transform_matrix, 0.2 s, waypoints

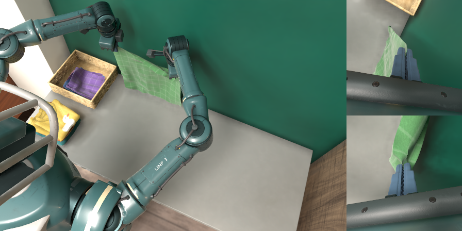R 618 -171 1030, 20 12 -97, 85 47 23, 2. L 614 70 1064, 21 5 -98, 95 21 22, 2. Base. Camera -15 -396 1911, 46 15 -88, 39 -92 5
right matrix: -0.488 0.850 0.197 0.618 0.873 0.474 0.115 -0.171 0.004 0.229 -0.974 1.030; gripper: 0.002
left matrix: -0.217 0.953 0.213 0.614 0.976 0.212 0.050 0.070 0.002 0.219 -0.976 1.064; gripper: 0.002
base: 0.000 0.000 0.000

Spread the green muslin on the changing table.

right matrix: -0.499 0.844 0.196 0.612 0.867 0.487 0.109 -0.173 -0.003 0.224 -0.975 1.018; gripper: 0.000
left matrix: -0.202 0.954 0.222 0.608 0.979 0.197 0.046 0.070 0.000 0.227 -0.974 1.053; gripper: 0.000
